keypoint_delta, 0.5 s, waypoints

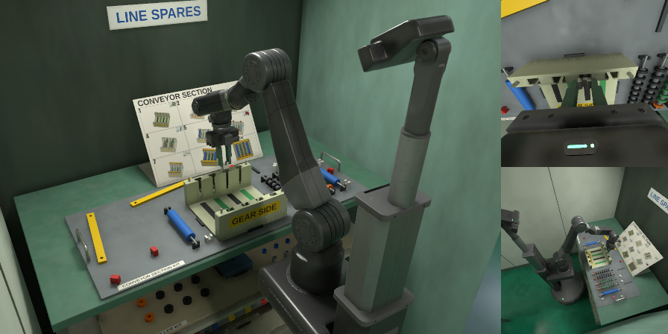R -84 727 1345, 7 99 -10, 84 0 55, 23. Base. Camera 873, 1 49 87, 100 -1 0

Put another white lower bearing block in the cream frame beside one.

R501510501518501515480501490
